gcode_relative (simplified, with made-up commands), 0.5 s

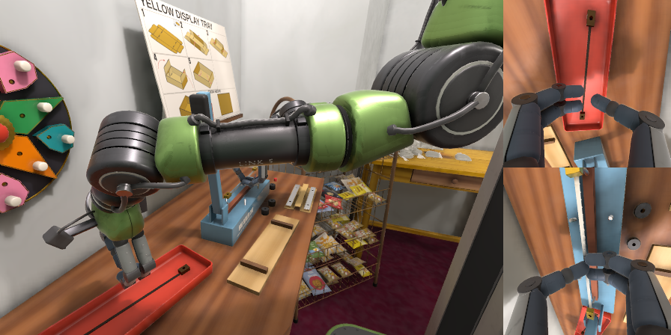R 537 11 90, 31 2 -95, -95 -1 -31, 0, tips 0 -6 128, 12 6 130, -12 6 130. L 589 389 78, 6 -2 -100, 93 -35 7, 9, tips 0 14 129, 12 -13 131, -12 -13 131. Base. Camera 296 620 382, 31 -88 -35, -94 -34 2

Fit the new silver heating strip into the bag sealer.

T1 G91 G1 X-0.3 Y-0.5 Z-3.6
T2 G91 G1 X0.1 Y0.3 Z-0.2 A0.0 B0.0 C0.0 S9.1
